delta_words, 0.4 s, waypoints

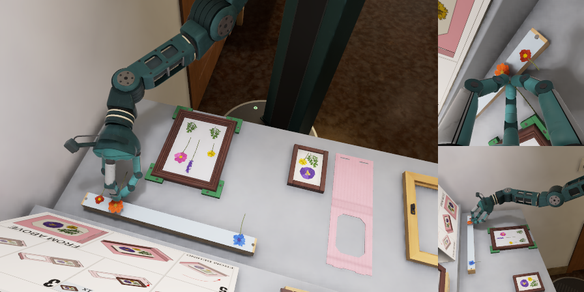R -227 663 306, -7 79 -61, 9 61 79, 4, tips 0 -13 153, 8 4 152, -7 4 152. Base. Camera 714, 0 84 55, 100 0 0

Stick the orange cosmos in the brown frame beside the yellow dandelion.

R up 14 near 1 tipnear 1 close 4t500501500i496498498m503499498 B500500500
